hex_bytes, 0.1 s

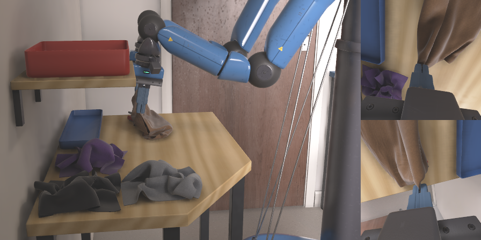R -140 301 1492, -18 98 -2, -98 -18 -13, 2. L -113 306 1238, -16 99 -2, 98 16 13, 1. Base. Camera 402, 0 27 96, 100 0 0

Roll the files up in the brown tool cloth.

7F978A7AD7B77F77FEFFF7FD87B7A38397FC801FFF800800800
